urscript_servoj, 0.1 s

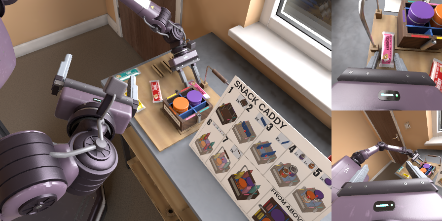R joints 79 47 -54 90 -62 60 -98, 478 -49 506, -31 94 -17, 88 21 -43, 110. L joints 68 60 -113 58 -6 34 -112, 596 420 29, 51 -49 -71, -69 -73 0, 45. Torso joints 737. Base. Camera 689 -401 894, -15 60 -79, 97 24 0
servoj([1.3758, 0.8259, -0.9433, 1.5790, -1.0882, 1.0516, -1.7187]) # right
rq_move(0) # right
servoj([1.1814, 1.0521, -1.9636, 1.0210, -0.1000, 0.6020, -1.9485]) # left
rq_move(152) # left
set_torso([0.737])
set_base([0.000, 0.000, 0.0000])

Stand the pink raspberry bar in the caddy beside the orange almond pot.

servoj([1.1837, 1.0558, -1.9643, 1.0281, -0.1015, 0.5983, -1.9493]) # left
